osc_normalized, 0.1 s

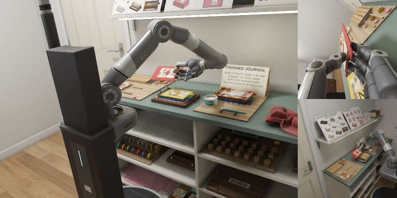R 590 -60 972, -5 95 -30, 53 -23 -82, 0, tips 0 -13 175, 30 10 178, 0 9 178, -30 9 177. Base. Camera -722 -909 1435, 71 60 -37, 61 -79 -11

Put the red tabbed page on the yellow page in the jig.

[-0.072, -0.118, -0.051, -0.006, 0.150, -0.007, 1.00, 0.000, 0.000, 0.000, 0.000, 0.000, 0.000, 0.000, 0.000, 0.000, 0.000, 0.000, 0.000, 0.000, 0.000, 0.000]
